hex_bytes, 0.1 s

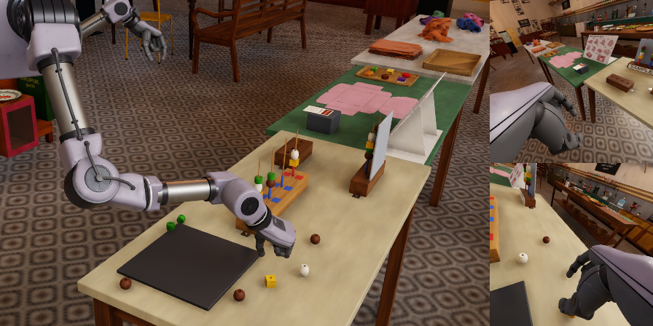R 114 778 1137, -7 97 23, 98 2 20, 23, tips 15 20 124, 23 73 125, 5 43 74, -11 40 66, -27 38 60. L -287 524 1942, 23 93 -30, -70 -6 -71, 18, tips 15 -24 124, 22 -69 126, 5 -44 74, -11 -40 66, -27 -38 59. Base. Camera 857, 2 43 90, 100 -6 0

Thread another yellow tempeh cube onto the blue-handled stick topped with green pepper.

75F7F38277D48098BFC20800800800800800800800800800800800800800800800800800800800800800D08800800800800800800800800800800800800800800800800800800
